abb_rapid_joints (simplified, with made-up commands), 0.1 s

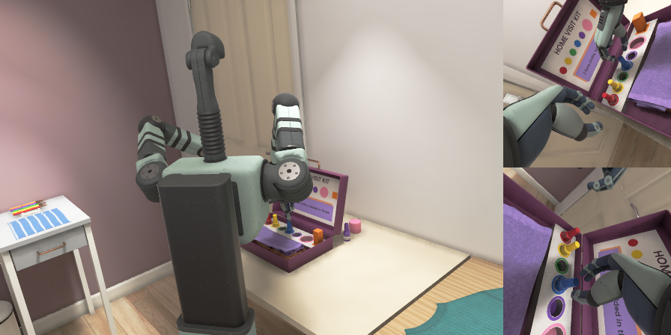R joints 130 -9 20 124 19 33 0, 461 -98 92, 7 -14 -99, 95 30 3, 25, tips 13 20 105, 20 58 105, 5 58 105, -8 34 55. L joints 121 29 39 103 14 -9 -71, 520 85 153, 1 0 -100, -51 86 -1, 24, tips 13 -21 104, 20 -58 105, 5 -58 105, -9 -34 56. Torso joints 755. Base. Camera -1027 -455 798, 91 30 -30, 27 -96 -11
T_ROB_R: MoveAbsJ [129.8,-8.9,19.7,124.3,18.9,33.1,0.3], v10, fine, tool0;
T_ROB_R: g_MoveTo 25.3;
T_ROB_R: Set_thumb [12.6,20.1,105.0];
T_ROB_R: Set_index [20.0,58.1,105.5];
T_ROB_R: Set_middle [5.4,58.0,105.3];
T_ROB_R: Set_ring [-8.2,33.8,55.0];
T_ROB_L: MoveAbsJ [121.2,29.1,39.0,102.9,13.6,-9.3,-71.5], v10, fine, tool0;
T_ROB_L: g_MoveTo 24.4;
T_ROB_L: Set_thumb [12.6,-20.7,104.1];
T_ROB_L: Set_index [19.8,-57.6,105.1];
T_ROB_L: Set_middle [5.4,-57.8,105.2];
T_ROB_L: Set_ring [-8.7,-33.6,55.8];
Set_torso [755.0];
Set_base [0.0,0.0,0.0];

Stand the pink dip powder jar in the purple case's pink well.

T_ROB_R: MoveAbsJ [133.6,2.4,12.9,131.2,4.2,35.2,-23.9], v500, fine, tool0;
T_ROB_R: g_MoveTo 35.6;
T_ROB_R: Set_thumb [12.6,14.1,105.0];
T_ROB_R: Set_index [20.0,64.7,105.5];
T_ROB_R: Set_middle [5.4,64.5,105.3];
T_ROB_R: Set_ring [-8.2,33.8,54.7];
T_ROB_L: MoveAbsJ [121.2,28.8,39.1,102.8,13.7,-9.3,-71.3], v20, fine, tool0;
T_ROB_L: g_MoveTo 24.3;
T_ROB_L: Set_thumb [12.8,-20.3,104.2];
T_ROB_L: Set_middle [5.4,-57.5,104.7];
T_ROB_L: Set_ring [-8.7,-33.6,56.1];
Set_base [-0.3,0.1,0.0];
